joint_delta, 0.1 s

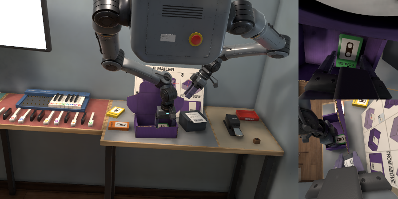R joints 46 58 -76 105 -52 -1 34, 391 -182 196, 0 53 -85, 100 1 0, 29. L joints 43 1 -97 71 -57 -48 149, 316 -58 34, 14 0 -99, 1 -100 0, 75. Torso joints 687. Base. Camera -1094 212 835, 90 -11 -41, -9 -99 8

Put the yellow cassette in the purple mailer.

L517513531562413482569500
